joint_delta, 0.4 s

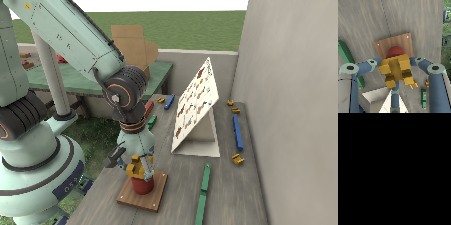R joints 0 3 124 -1 42 -135, 347 1 121, 0 -1 -100, -72 69 0, 62, tips 0 -40 146, 34 19 146, -32 19 145. Torso joints 204. Base. Camera 513 -277 527, -22 79 -57, 97 25 -3

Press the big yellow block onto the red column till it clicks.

R501510504500487499485t500532488i461478479m535477480 B500500500
